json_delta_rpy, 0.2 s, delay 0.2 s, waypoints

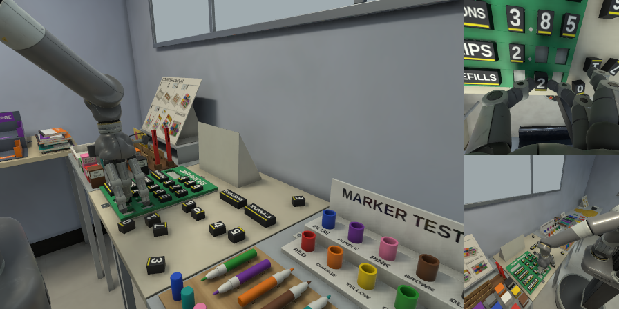R 408 312 907, 0 -8 -100, -9 -99 8, 22, tips 0 -24 176, 30 94 176, 0 21 178, -30 95 176. Base. Camera 152 -437 1253, 64 70 -32, 73 -68 -3

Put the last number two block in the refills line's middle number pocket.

{"arm": {"position": {"x": -1.8, "y": 1.3, "z": -6.6}, "rotation": {"roll": -0.1, "pitch": 0.0, "yaw": -1.7}, "grip": 0.05, "thumb": {"thumb_x": 0.0, "thumb_y": 5.7, "thumb_z": -1.7}, "middle": {"middle_x": 0.0, "middle_y": -7.2, "middle_z": -3.0}, "ring": {"ring_x": 0.0, "ring_y": 0.1, "ring_z": -0.1}}}
